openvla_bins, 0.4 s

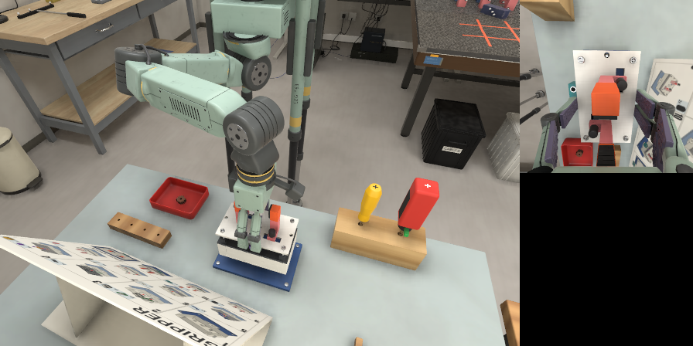R -4 106 616, 2 72 70, -31 67 -68, 87. Base. Camera 631, -2 -72 -70

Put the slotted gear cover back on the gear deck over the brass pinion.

128 134 133 128 128 128 167 128 128 128
